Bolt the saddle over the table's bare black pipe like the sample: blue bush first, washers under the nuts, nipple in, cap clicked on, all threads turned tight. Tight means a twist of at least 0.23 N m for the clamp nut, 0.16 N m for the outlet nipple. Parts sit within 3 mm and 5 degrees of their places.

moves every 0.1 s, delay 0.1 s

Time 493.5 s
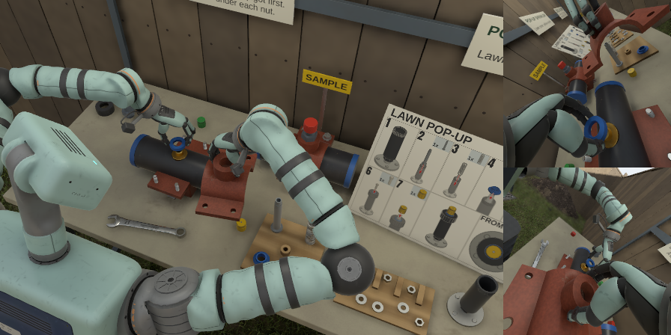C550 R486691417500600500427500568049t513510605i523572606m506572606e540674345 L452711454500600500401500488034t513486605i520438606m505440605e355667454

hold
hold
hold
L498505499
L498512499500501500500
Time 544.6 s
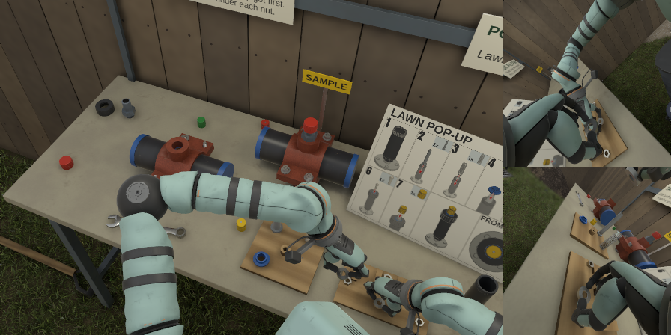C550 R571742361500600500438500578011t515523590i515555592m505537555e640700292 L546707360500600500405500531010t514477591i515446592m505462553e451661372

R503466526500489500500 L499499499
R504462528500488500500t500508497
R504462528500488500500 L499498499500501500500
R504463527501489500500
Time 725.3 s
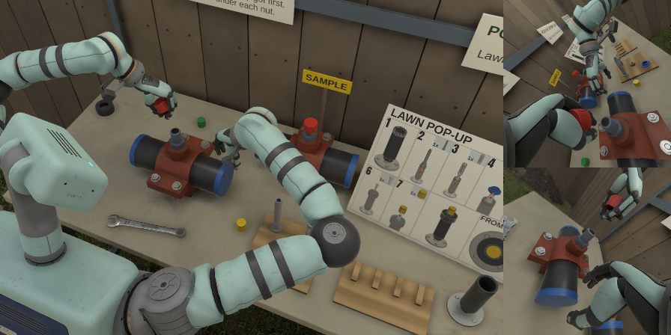C550 R485710439500600500440500580050t512508604i520571605m506571605e536673358 L445689457501600497401501488000t511467602i520453604m505458602e351664453

L464497516497500499500
L463498516496500499500t502489496i498508497m500501499
L463498516496500499500t502490497
L463498517496500499500t502487495i498509497m500502498
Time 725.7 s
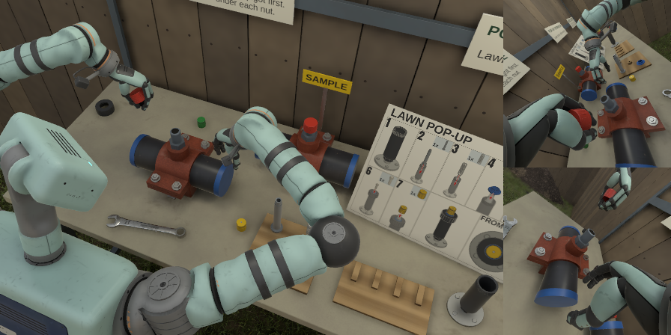C550 R485710439500600500440500580050t512508604i520571605m506571605e536673358 L427688464504600491401503488000t511467602i519454604m505459602e334668450

L463499518496500499500t503483493i498510497m500503498
L463501517496500499500t503480491i498512496m500505497e476503491
L464506516496499499500t504477489i498514494m500506496
L466511515497500499500t503484494i498510496m500503499
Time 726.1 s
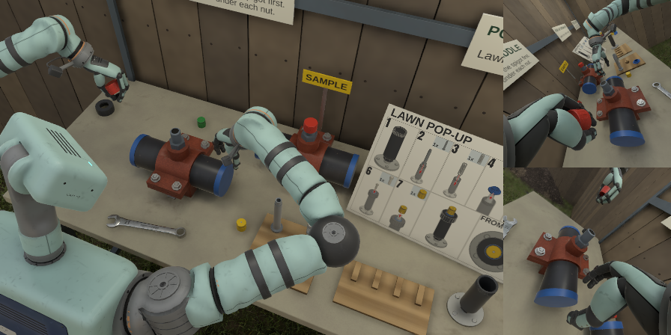C550 R485710439500600500440500580050t512508604i520571605m506571605e536673358 L411690472506599485401504487000t511466601i521455603m505460601e323669445

L471520513498500499500t501491498i498505499m499499501
L477528511t501491497i497502500
L485533507i499504499
L491536503
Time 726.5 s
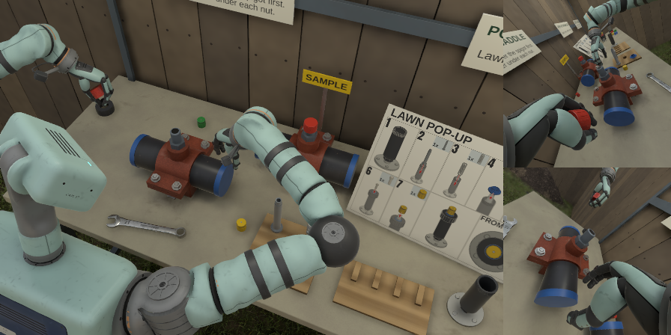C550 R485710439500600500440500580050t512508604i520571605m506571605e536673358 L401702477508598483401505487000t511467602i520454604m504459602e315675442

L496538500
L499538499500500500500
L500536499
L500533499
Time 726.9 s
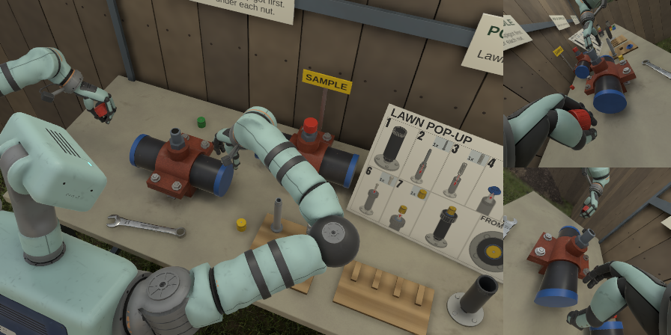C550 R485710439500600500440500580050t512508604i520571605m506571605e536673358 L399719477508598483401505487000t511467602i520454604m504459602e313681442

L500530499
L500527498e503510503
L500524498e502508502
L500521499
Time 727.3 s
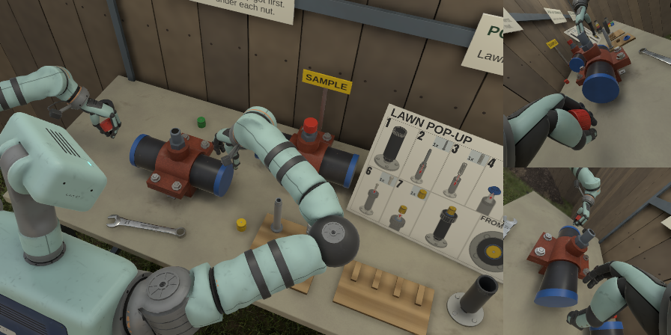C550 R485710439500600500440500580050t512508604i520571605m506571605e536673358 L399732477508598483401505487000t511467602i520454604m504459602e313686442

L500518499
L500516499
L500513499
L500511499
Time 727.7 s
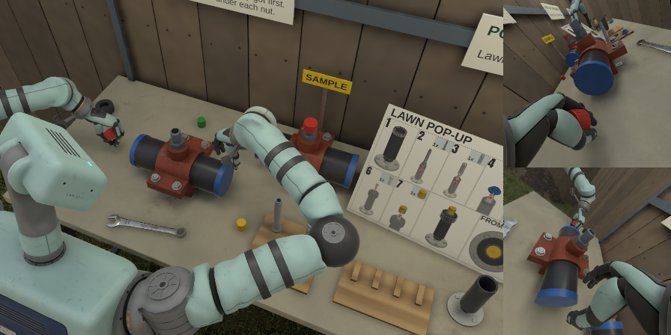C550 R485710439500600500440500580050t512508604i520571605m506571605e536673358 L400740477508598483401505487000t511467602i520454604m504459602e313689442

L500510499
L499508499
L499507499
L500505499
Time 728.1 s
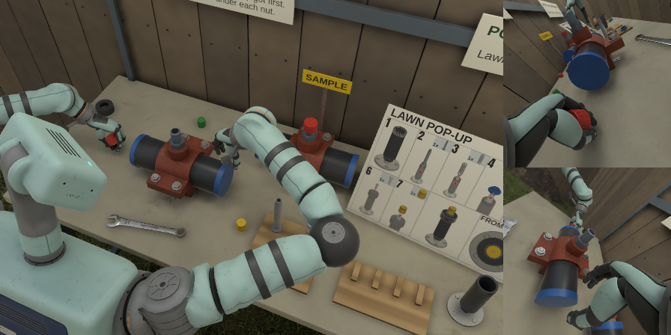C550 R485710439500600500440500580050t512508604i520571605m506571605e536673358 L399744477508598483401505487000t511467602i520454604m504459602e314691442

L500503499
L500502499
L500501499
hold
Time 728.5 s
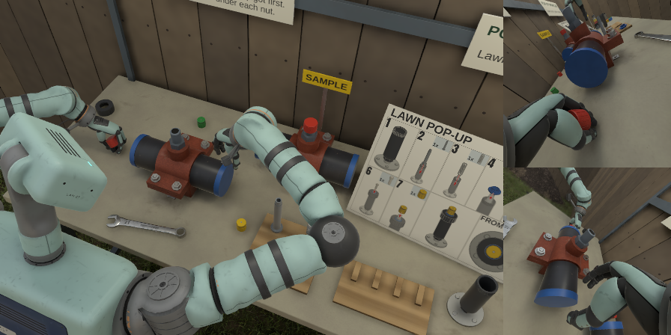C550 R485710439500600500440500580050t512508604i520571605m506571605e536673358 L400746477508598483401505487000t511467602i520454604m504459602e314692443

hold
Lt502491497i498506498
hold
L500499499
hold
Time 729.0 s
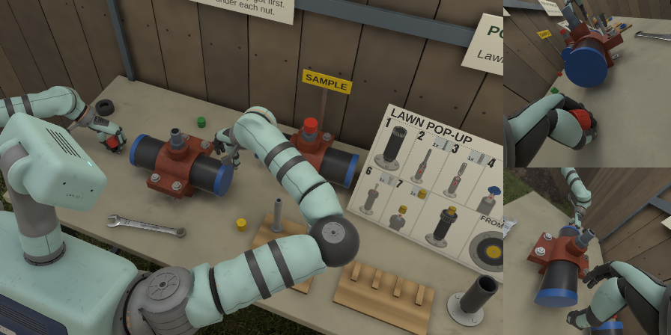C550 R485710439500600500440500580050t512508604i520571605m506571605e536673358 L400746477508598483401505487000t511467602i520454604m504459602e314692443

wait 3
L500498498
hold
hold
L501498498506500502500
L501498497511500504500
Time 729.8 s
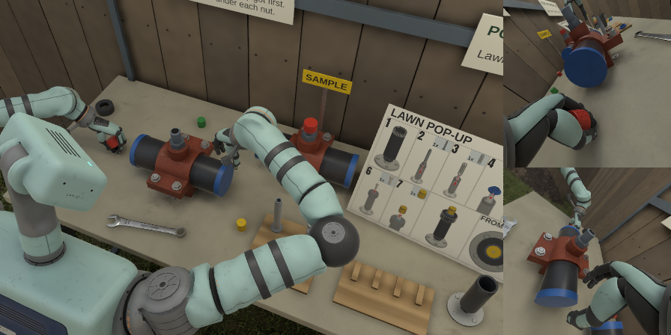C550 R485710439500600500440500580050t512508604i520571605m506571605e536673358 L400746477506599486401504487000t511467602i520454604m504459602e314692442

L501498497513500505500
L500498497514500505500
L500499497514500505500
L501499498513500505500
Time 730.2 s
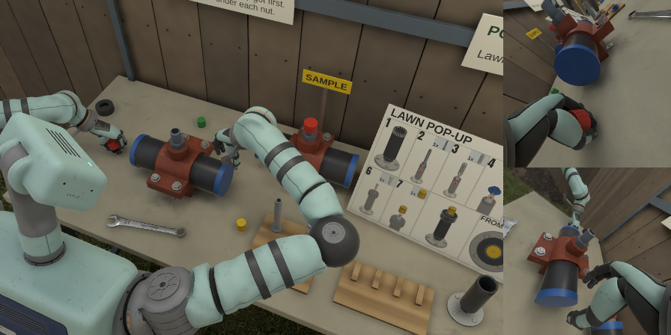C550 R485710439500600500440500580050t512508604i520571605m506571605e536673358 L400746477499600504401500487000t511467602i519454604m504459602e313689442

L500499498508500503500
Lt501489496i499506498m500501499
Lt502485494i498508497m500503498
Lt503482492i498510496m500504497
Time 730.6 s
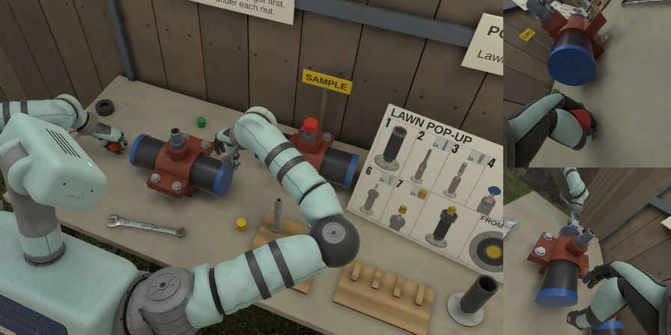C550 R485710439500600500440500580050t512508604i520571605m506571605e536673358 L400746477496599514401497487000t511467602i519455603m504459601e312688442

Lt502485494i498508497
Lt501495499i500502500m500501500
Lt500501501i500499501m500499501
Lt500502500i501498501m500498501
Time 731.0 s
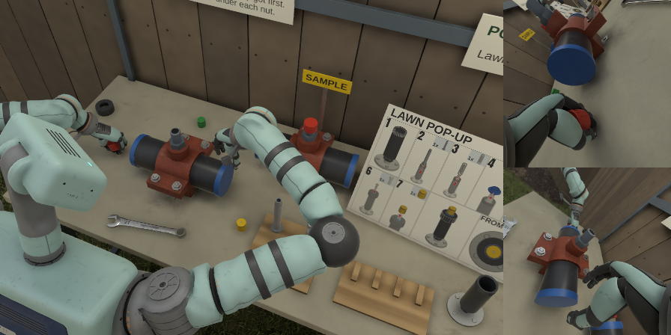C550 R485710439500600500440500580050t512508604i520571605m506571605e536673358 L400746477496599514401497487000t511468603i519455603m504459601e312688441

Lt500501499i500497500m500497500
Lt500501499i500496500m500496500
Lt501505500i501492501m500491501
Lt501515502i501483502m500483503
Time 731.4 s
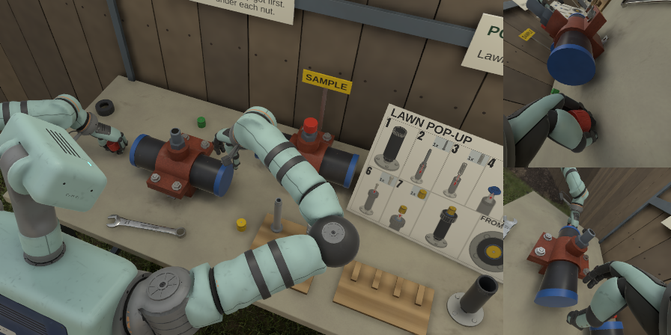C550 R485710439500600500440500580050t512508604i520571605m506571605e536673358 L400746477496599513401497487005t511471602i519452603m505454602e312688441

Lt501519502i501474502m500479503
Lt501521502i501467500m501478502
Lt501514501i499469498m501485501
Lt501507500i499476496m501491500
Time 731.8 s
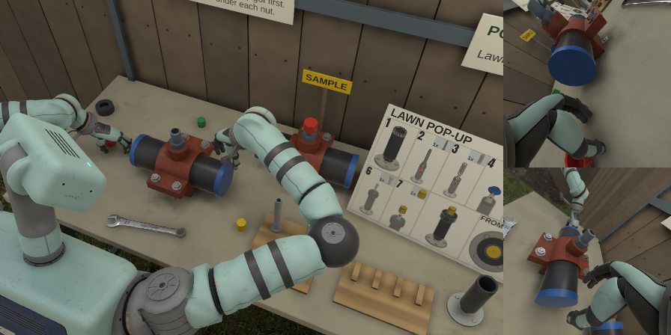C550 R485710439500600500440500580050t512508604i520571605m506571605e536673358 L400746477496599514401498487055t512493605i520421604m505429605e312688441

Li499487497
Li501505502
L500499499t500501500i501513504m500496501
L500497500496500499500i501514503
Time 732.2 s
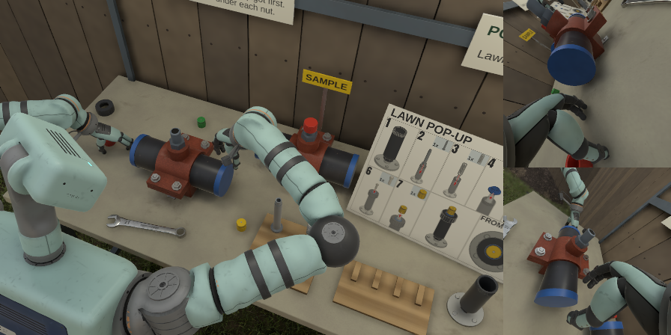C550 R485710439500600500440500580050t512508604i520571605m506571605e536673358 L400746477496599514401498487062t513496605i520416604m506427605e312688441

L500496500492500498500i500510502m500497501
L499496501492500498500i500507501m499500500
L499496500492500498500i500502500m500501500
L499496499495500498500
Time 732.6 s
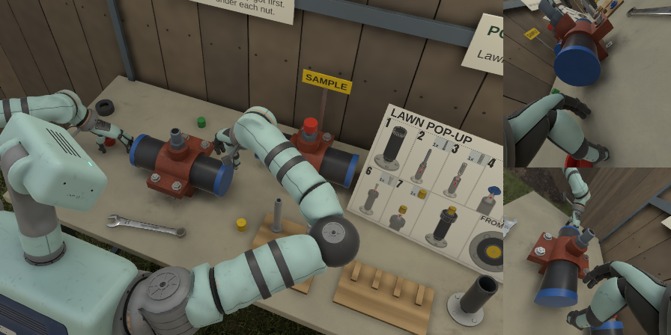C550 R485710439500600500440500580050t512508604i520571605m506571605e536673358 L400745477499600501401499487058t512496605i520426606m505425606e313688442

hold
Li500499500
hold
hold
L500489499t500499500m500501500
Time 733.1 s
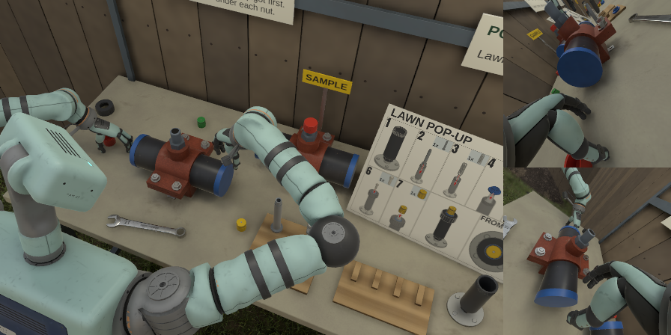C550 R485710439500600500440500580050t512508604i520571605m506571605e536673358 L400745477500600500401500487058t512496605i520425605m506425606e313688442

L499479500t501492500i500504500m500504499
L497476503498498499500t500498500i500501500m500501500
L496479506495495497500t500491500i500505500m500505499
L494486509489490494500t500502500i500499500m500499500
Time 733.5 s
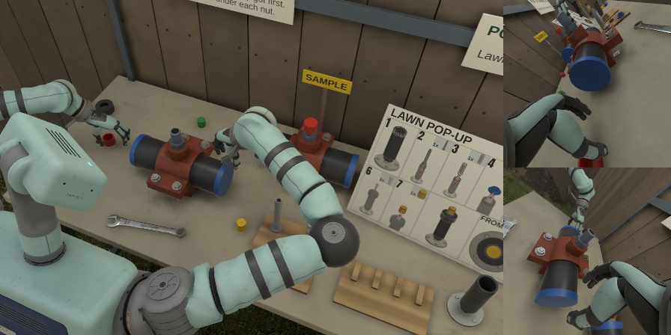C550 R485710439500600500440500580050t512508604i520571605m506571605e536673358 L399736478502600497401502484051t513491605i520428606m506428605e312685441

L493492511484485492500t500503500i500499500
L492496511482483491500
L492498510481482490500
L492499510481481489500e497504498
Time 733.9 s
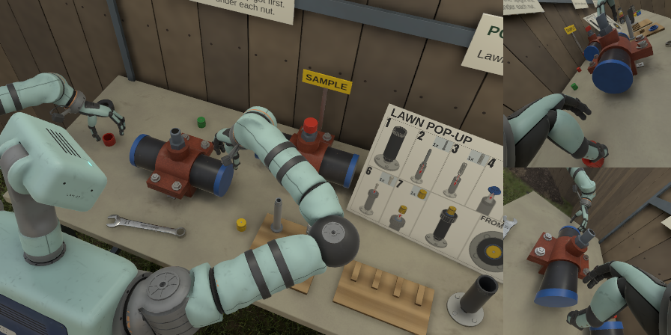C550 R485710439500600500440500580050t512508604i520571605m506571605e536673358 L396734482517596476408507462054t513494605i520427606m506427605e310686440

L492500511481481490500
L491501510481482490500
L492502509481482490500
L493504507483483491500e496516497
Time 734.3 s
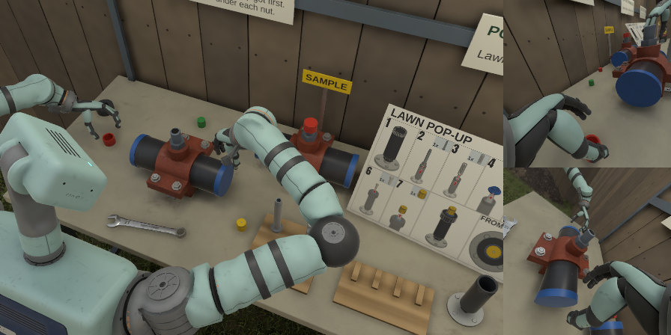C550 R485710439500600500440500580050t512508604i520571605m506571605e536673358 L393735487544579456426505433054t513494605i520427606m506427605e308688438

L495505505485485492500e495520495
L497503501491491495500
L500500499
hold
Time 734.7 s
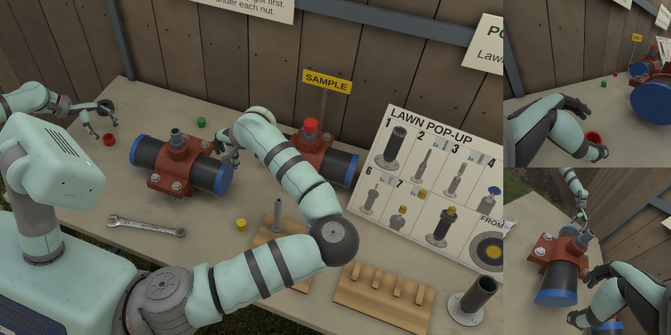C550 R484710439500600500440500580050t512508604i520571605m506571605e536672358 L392736488557568453436500423054t513494605i520427606m506427605e306693436

hold
hold
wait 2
L499504499
L499510499
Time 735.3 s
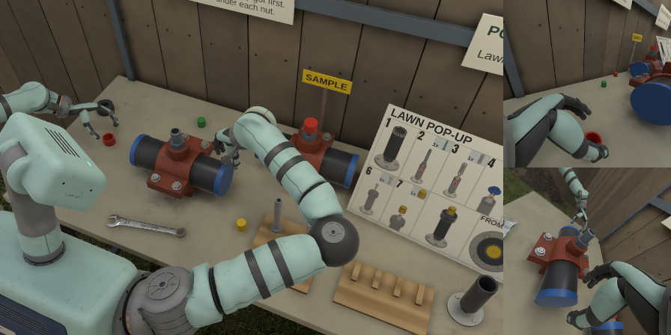C550 R485710439500600500440500580050t512508604i520571605m506571605e536672358 L392736489556568453436500423054t513494605i520427606m506427605e306694436

L499511499e503514502
L499511499e503515502
L499510499e503514501
L500507499e503512501
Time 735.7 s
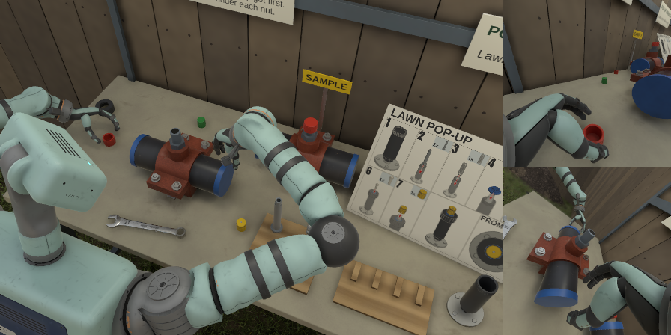C550 R485710439500600500440500580050t512508604i520571605m506571605e536673358 L392742489556568453436500423054t513494605i520427606m506427605e306699436

L500506499e503511501
L500505499e503510501
L500502499
hold
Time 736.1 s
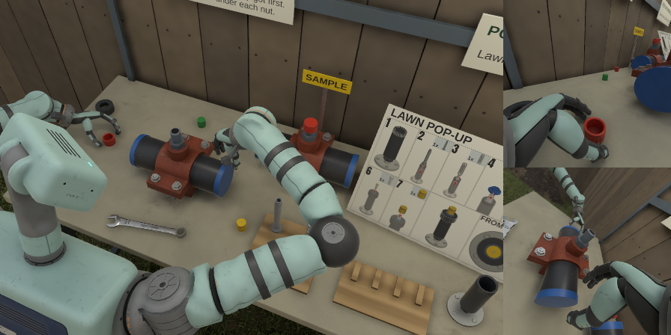C550 R485710439500600500440500580050t512508604i520571605m506571605e536673358 L392745489556568453436500423054t513494605i520427606m506427605e306702436

hold
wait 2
L501498497
L501498496
hold
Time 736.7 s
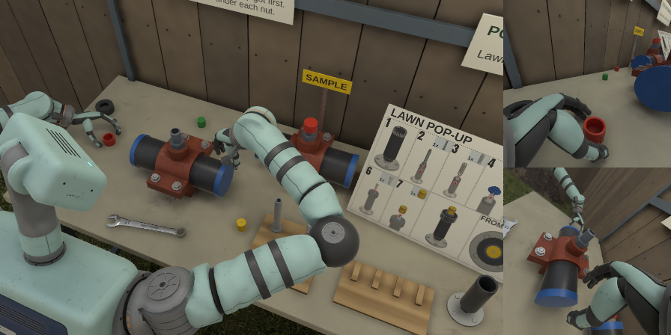C550 R485710439500600500440500580050t512508604i520571605m506571605e536673358 L392745488556568453436500423054t513494605i520427606m506427605e306702435

hold
hold
Lt500496500i500504500m500505500
hold
Lt500496500i500504500m500505500
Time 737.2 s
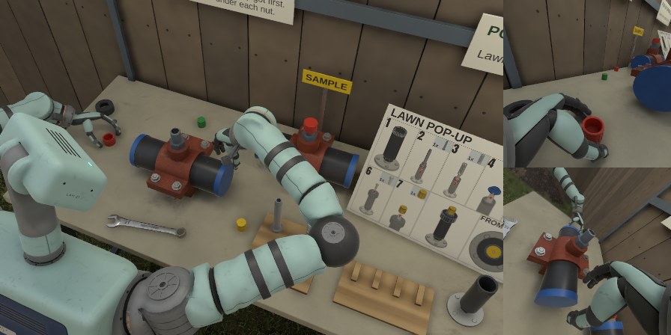C550 R485710439500600500440500580050t512508604i520571605m506571605e536673358 L392745488556568453436500423049t513492605i520430606m506430605e306702435

Lt500496500i500505500m500505500
Lt500496500i500505500m500505500
Lt500496500i500505500m500505500
Lt500496500i500506500m500505500
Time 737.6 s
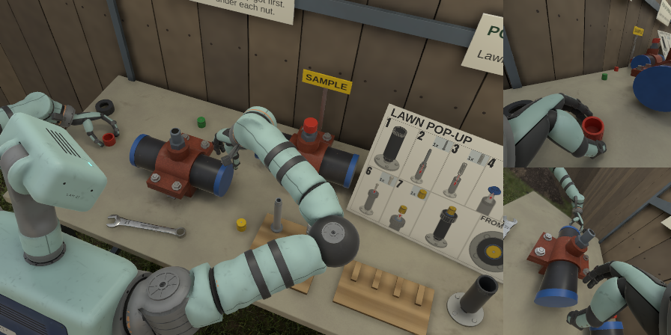C550 R485710439500600500440500580050t512508604i520571605m506571605e536673358 L392745488556568453436500423039t513487605i520435606m506436605e306702435

Lt500496500i500506500m500505500
Lt500495500i500506500m500505500
Lt500495500i500506500m500505500
Lt500499500i500502500m500501500
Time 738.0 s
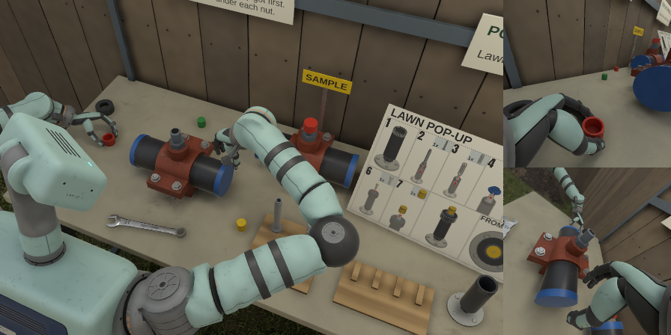C550 R485710439500600500440500580050t512508604i520571605m506571605e536673358 L392745488556568453436500423031t513484605i520441606m506440605e306702435

Lt500492498i499504499m500503499
Lt501484497i499507498m499506498
Lt501479495i499509497m499508497
hold
L500497499t502480494i499511497m500510496
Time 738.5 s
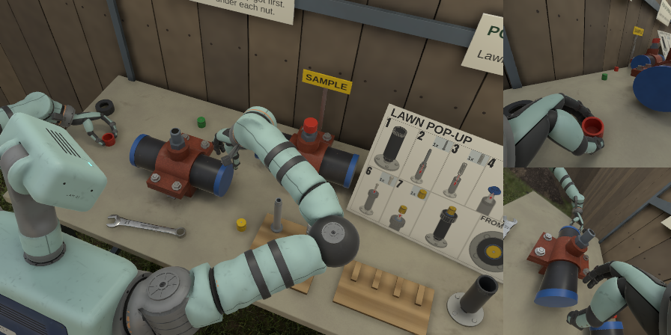C550 R485710439500600500440500580050t512508604i520571605m506571605e536673358 L392745488556568453436500423028t513483605i520442605m505441605e306702435

L500495499m500510497
L500492499t502480495
L501490498504500504500
L502490497511500512500
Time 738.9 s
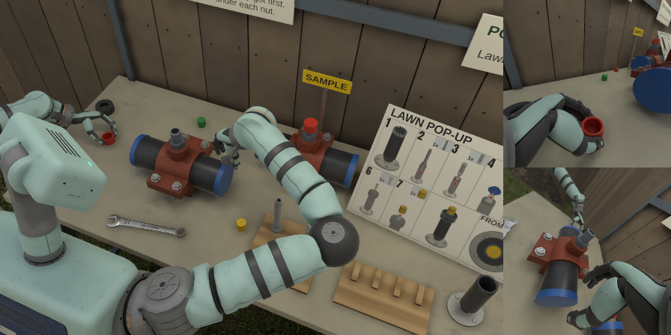C550 R485710439500600500440500580050t512508604i520571605m506571605e536673358 L392743488556569454436500423027t513483604i520443605m505442605e306699435

L502490496515500518500
L502492496517500520500
L503494497517501520500
L503494497517501520500
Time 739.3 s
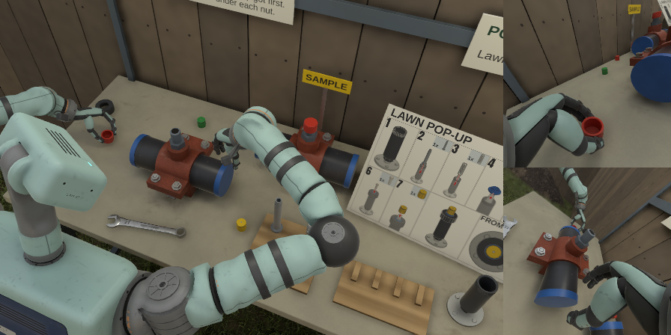C550 R485710439500600500440500580050t512508604i520571605m506571605e536673358 L393741487534590471436500423027t513483605i520443605m505442605e306688437

L503495497517500520500
L503496496517500519500
L503497496517500519500
L503497497517500519500
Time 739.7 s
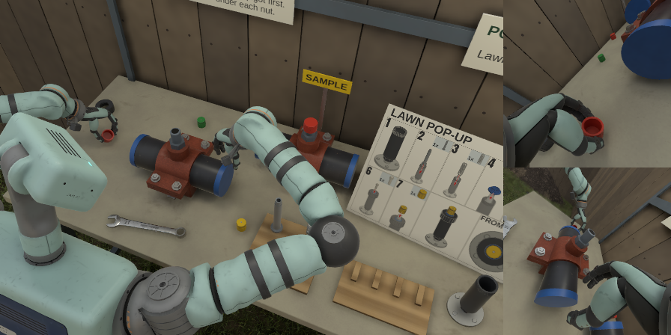C550 R485710439500600500440500580050t512508604i520571605m506571605e536673358 L393740487505600495435500424027t513483605i520443605m505442605e310685439

L503498497517500520500
L503500497517500520500
L503500497517500520500
L503500496517500519500
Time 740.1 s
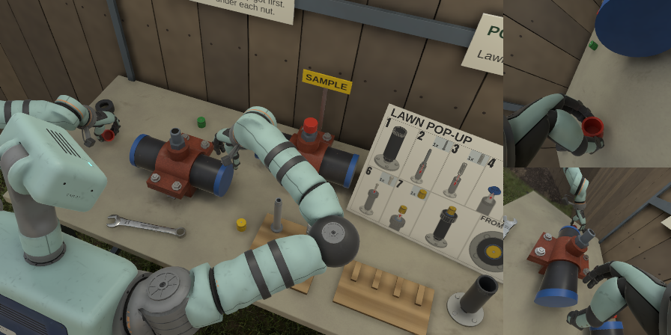C550 R485710439500600500440500580050t512508604i520571605m506571605e536673358 L393740487476595520436500424027t513483605i520443605m505442605e318687445

L502501496517500519500
L502501497517500520500
L502500497513500516500
L501499498507500507500
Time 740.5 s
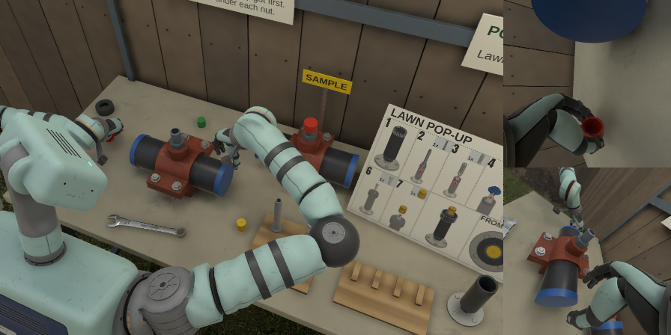C550 R485710439500600500440500580050t512508604i520571605m506571605e536673358 L394740487451576542435500424027t513483605i520443605m505442605e328692450

hold
hold
hold
hold
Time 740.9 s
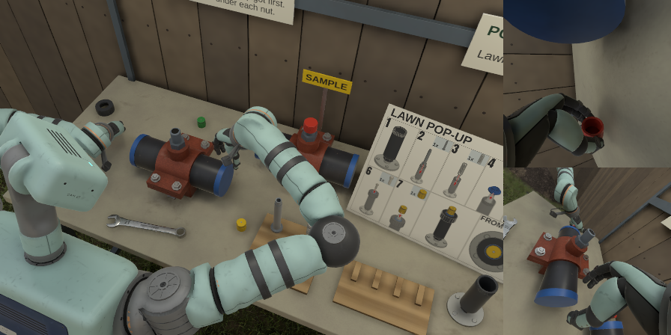C550 R485710439500600500440500580050t512508604i520571605m506571605e536673358 L394740487448573544436501424027t513483605i520443605m505442605e328692451

L499503499499499500500
L499507499498499499500
L500507499498500499500
L500505499
